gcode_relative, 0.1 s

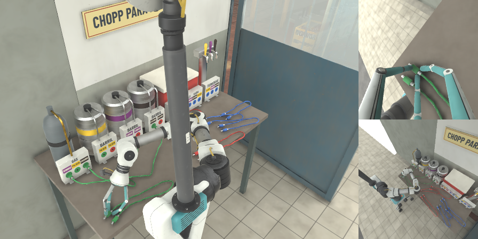R 417 60 814, -10 51 -85, 17 -84 -52, 23, tips 0 -24 200, 13 5 200, -14 5 199. Base. Camera -385 424 1973, 56 -56 -61, -70 -71 1

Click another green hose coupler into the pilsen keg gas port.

G91 G1 X0.0 Y0.0 Z0.0 A0.0 B0.0 C0.0 S18.1
M100 (index) -2.6 -1.8 0.3
M100 (middle) -2.8 1.4 0.3
